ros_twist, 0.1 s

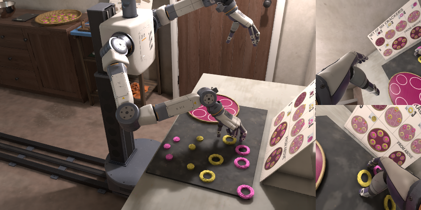R 624 -279 32, 0 0 -100, 100 9 0, 78, tips 15 0 124, 24 93 125, 6 93 125, -10 40 66, -21 39 60. L 599 -15 356, 0 0 -100, -100 0 0, 96, tips 15 12 123, 21 -106 124, 4 -106 125, -13 -107 122, -28 -104 102. Base. Camera 781 -1353 894, -35 76 -54, 92 38 -6

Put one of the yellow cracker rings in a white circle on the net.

right_twist: {linear: {x: 0.001, y: 0.007, z: -0.026}, angular: {x: 0.00, y: 0.00, z: 0.00}}
right_gripper: {position: 0.078}
right_thumb: {thumb_x: 0.000, thumb_y: 0.000, thumb_z: 0.000}
right_index: {index_x: 0.000, index_y: 0.000, index_z: 0.000}
right_middle: {middle_x: 0.000, middle_y: 0.000, middle_z: 0.000}
right_ring: {ring_x: 0.000, ring_y: 0.000, ring_z: 0.000}
right_little: {little_x: 0.000, little_y: 0.000, little_z: 0.000}
left_twist: {linear: {x: 0.000, y: 0.000, z: 0.000}, angular: {x: 0.00, y: 0.00, z: 0.00}}
left_gripper: {position: 0.096}
left_thumb: {thumb_x: 0.000, thumb_y: 0.000, thumb_z: 0.000}
left_index: {index_x: 0.000, index_y: 0.000, index_z: 0.000}
left_middle: {middle_x: 0.000, middle_y: 0.000, middle_z: 0.000}
left_ring: {ring_x: 0.000, ring_y: 0.000, ring_z: 0.000}
left_little: {little_x: 0.000, little_y: 0.000, little_z: 0.000}
cmd_vel: {linear: {x: 0.000, y: 0.000}, angular: {z: 0.00}}
